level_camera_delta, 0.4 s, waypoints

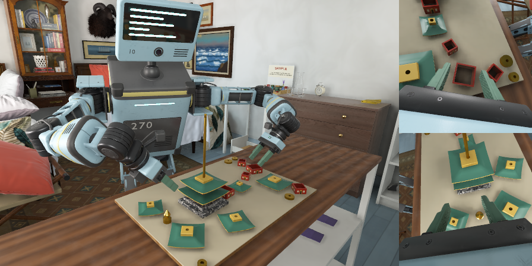R -93 351 661, 49 75 45, 68 0 -74, 65. L 248 410 980, -64 74 -21, -31 0 95, 62. Base. Camera 477, 1 29 96, 100 -2 0

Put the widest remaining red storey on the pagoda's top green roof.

R500500500 L499535501501499501500 B500500500
